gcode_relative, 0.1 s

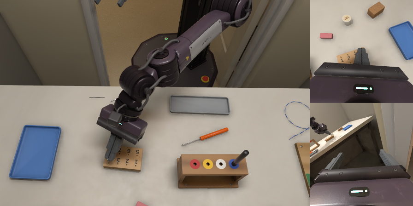R 337 -85 9, 87 45 -20, 37 -86 -34, 110. L 655 456 53, 60 28 -74, 42 -91 0, 1. Camera 715 679 721, -32 -37 -87, -81 59 5

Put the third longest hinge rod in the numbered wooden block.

T2 G91 G1 X0.0 Y0.0 Z-1.1 A0.0 B0.0 C0.0 S0.0
